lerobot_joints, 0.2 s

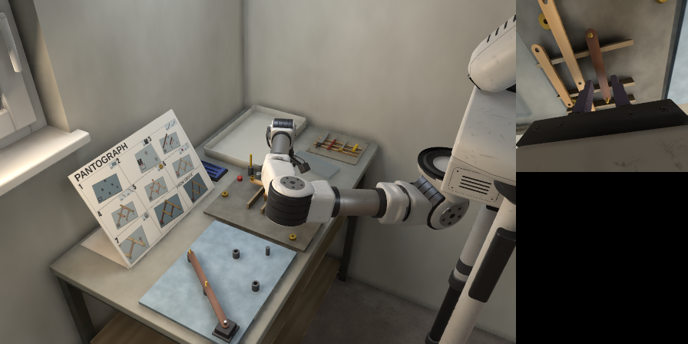R joints -46 99 94 114 83 83 -67, 683 -87 73, 0 0 -100, 0 100 0, 32. Torso joints 601. Camera 227 890 928, 39 -71 -59, -87 -48 1
{"j1.pos": -45.7, "j2.pos": 99.1, "j3.pos": 93.6, "j4.pos": 113.9, "j5.pos": 83.1, "j6.pos": 83.0, "j7.pos": -67.3, "grip.pos": 29, "t1.pos": 601.0}

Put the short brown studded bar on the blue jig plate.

{"j1.pos": -45.5, "j2.pos": 98.5, "j3.pos": 94.5, "j4.pos": 113.8, "j5.pos": 84.0, "j6.pos": 82.4, "j7.pos": -67.5, "grip.pos": 29, "t1.pos": 601.0}
